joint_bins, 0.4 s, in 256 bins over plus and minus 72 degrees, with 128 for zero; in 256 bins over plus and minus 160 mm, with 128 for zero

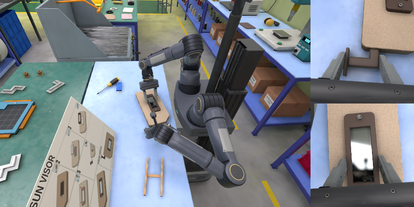R joints -73 66 -76 119 75 77 35, 343 -1 39, -13 45 -89, 96 28 0, 57. L joints 90 83 98 124 113 -72 -44, 356 222 20, 17 -67 -72, -96 -26 1, 60. Torso joints 453. Camera 415 802 787, -9 -71 -70, -100 9 4

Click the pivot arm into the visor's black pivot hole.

128 128 128 128 128 128 128 108 130 128 129 127 129 127 125 116 128
